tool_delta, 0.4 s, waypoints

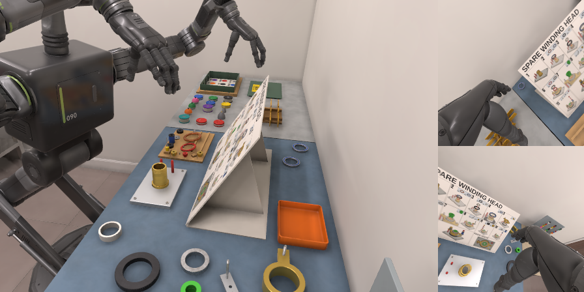R -137 206 632, 0 100 0, 90 0 -44, 96, tips 15 -12 123, 21 106 124, 4 106 125, -13 107 122, -28 104 102. L 89 253 1017, -1 100 0, -90 0 44, 96, tips 15 12 123, 21 -106 124, 4 -106 125, -13 -107 122, -28 -104 102. Base. Camera 533, 2 50 87, 100 -3 0

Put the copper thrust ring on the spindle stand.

R499499500500500500500 L502501499500500500500 B507529466
